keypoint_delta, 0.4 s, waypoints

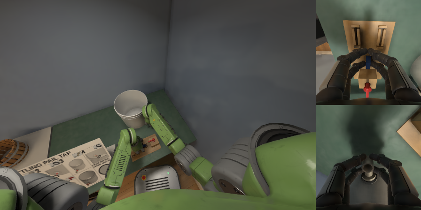R -53 757 383, -3 97 24, -44 21 -88, 5, tips 19 -11 145, 18 10 145, -18 15 145, -18 -16 145. L -126 778 189, 10 99 4, -41 1 91, 0, tips 18 5 147, 18 -9 147, -18 -13 147, -18 13 147. Base. Camera 821, 0 81 58, 100 0 0

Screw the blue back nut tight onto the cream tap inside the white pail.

R500500500498501496502499505t500504499i501495499m501481491r502519491 L499487499t500487493i500518491m500520491r500480490 B500500500
